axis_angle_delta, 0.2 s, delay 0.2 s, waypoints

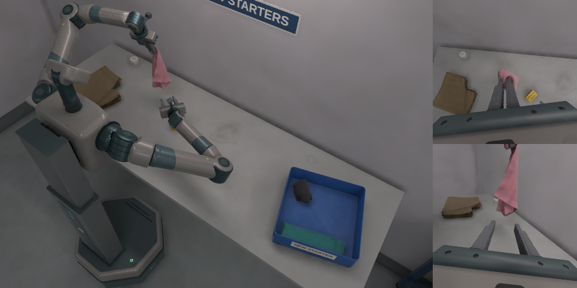R 547 -46 237, 56 76 -34, 80 -59 0, 53. L 639 119 438, 41 11 -90, 26 -96 0, 7. Base. Camera -426 -1042 1565, 52 35 -78, 59 -81 2

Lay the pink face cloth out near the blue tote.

right position: -0.1 0.4 0.8; rotation: 0.39 -0.53 -0.75 0.3
left position: 0.0 0.0 -0.8; rotation: 0.00 0.01 1.00 12.8; gripper: 0.5
base: 0.0 0.0 0.0
